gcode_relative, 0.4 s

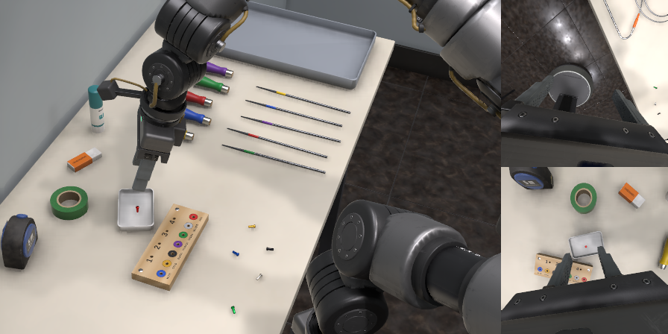R 498 -574 897, 25 -9 -96, -34 -94 -1, 48. L 451 -71 936, 0 0 -100, 0 -100 0, 110. Camera 803 334 1788, -36 -64 -67, -90 43 6

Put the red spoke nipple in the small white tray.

T1 G91 G1 X-0.8 Y0.6 Z14.9 A0.0 B0.0 C0.0 S49.8
